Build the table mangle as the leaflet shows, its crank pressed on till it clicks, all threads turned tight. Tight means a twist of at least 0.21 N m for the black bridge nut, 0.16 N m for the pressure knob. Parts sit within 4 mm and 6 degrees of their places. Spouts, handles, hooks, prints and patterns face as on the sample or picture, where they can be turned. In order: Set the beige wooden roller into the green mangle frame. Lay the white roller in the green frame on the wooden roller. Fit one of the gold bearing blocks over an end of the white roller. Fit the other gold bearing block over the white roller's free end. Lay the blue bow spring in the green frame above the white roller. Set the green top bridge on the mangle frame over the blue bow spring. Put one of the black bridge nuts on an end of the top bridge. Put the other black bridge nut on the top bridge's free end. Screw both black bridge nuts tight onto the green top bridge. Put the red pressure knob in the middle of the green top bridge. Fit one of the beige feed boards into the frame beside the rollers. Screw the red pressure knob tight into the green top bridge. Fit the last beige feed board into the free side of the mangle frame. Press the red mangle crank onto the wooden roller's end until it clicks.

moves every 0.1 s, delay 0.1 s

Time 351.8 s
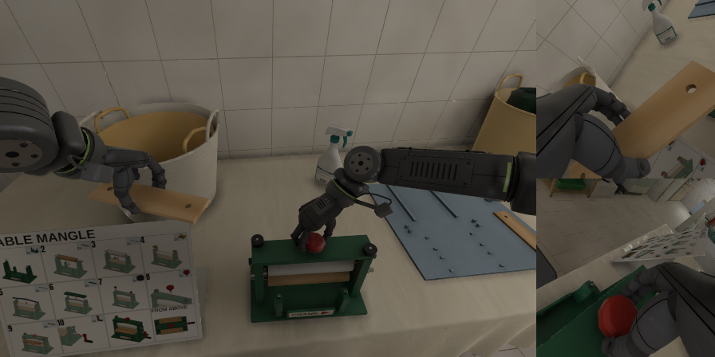C539 R526613329501600500403501475044t512511604i520568605m505568605r492534553l483533548e602549292 L448572322501600499471500404047t513490604i520430605m505430605r492464547l482465543e380530254

R500499498500559502500r500500498l500500498e507469485
R500499497500555502500r500500498l500500498e506485490
R500500497500553501500e509509494
R500500498501557501500r500500498l500501498
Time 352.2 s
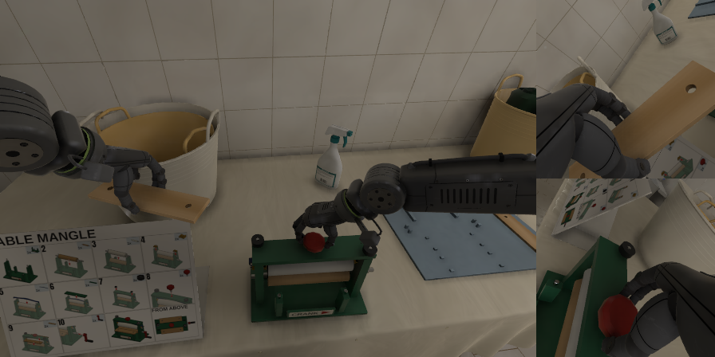C539 R526613329501600499410502543044t511511604i520568605m505568605r492534551l482533545e607540286 L448572322501600499471500404047t513490604i520430605m505430605r492464547l482465543e381530254

R500499499502563500500
R500499500502568500500e478509524
R500499499502570500500t504514498m500489498r500501499l500501499e463498533
R499499499502570500500e446479538
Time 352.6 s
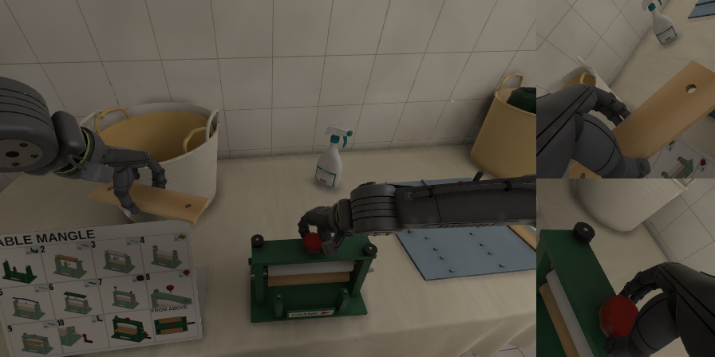C539 R526613328501600498456502590044t511512604i520568605m505568605r492534549l482534544e606546288 L448572322501600499471500404047t513490604i520430605m505430605r492464547l482465543e380530254

R499499499502569500500e429459536
R500499499501569499500e415444529
R500499499501570498500r500501499e410442519
R501498499500570497500e413451510 Lt503481497m499510498
